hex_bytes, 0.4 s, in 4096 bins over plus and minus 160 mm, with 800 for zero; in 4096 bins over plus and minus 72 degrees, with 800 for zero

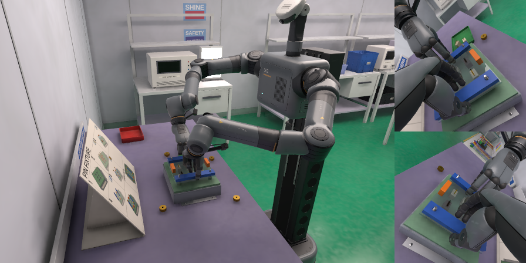R -45 574 977, 0 100 2, 30 2 -95, 34, tips 17 21 123, 26 72 125, 6 72 125, -13 40 67. L -5 575 847, 0 100 -1, 30 -1 -95, 34, tips 17 -22 124, 26 -72 125, 6 -72 125, -13 -40 67. Camera 1521, 0 43 90, 100 0 0

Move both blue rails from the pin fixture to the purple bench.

800800800800800800CE080085D8037F07B48008007A880180080080080580480580180280CCEA8017B28007ED860800800868801800800800
